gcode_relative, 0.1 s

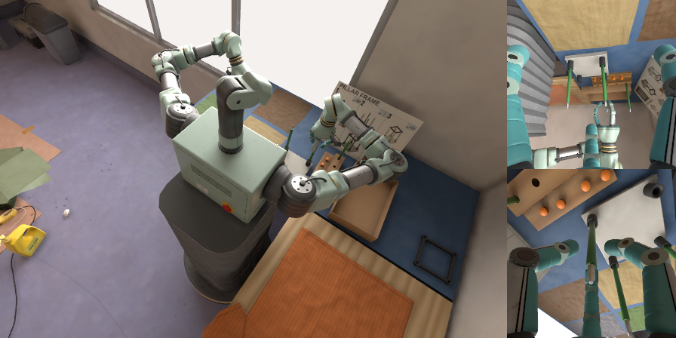R 455 -144 978, 0 0 -100, -54 84 0, 36, tips 0 -26 147, 22 13 146, -23 13 146. L 453 231 1041, -10 -54 -84, 93 26 -27, 142, tips 0 82 147, 71 -41 147, -71 -41 147. Base. Camera -314 -267 1875, 47 26 -85, 58 -81 7

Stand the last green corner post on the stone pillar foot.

T1 G91 G1 X-0.2 Y0.2 Z4.9 A0.0 B0.0 C0.0 S36.1
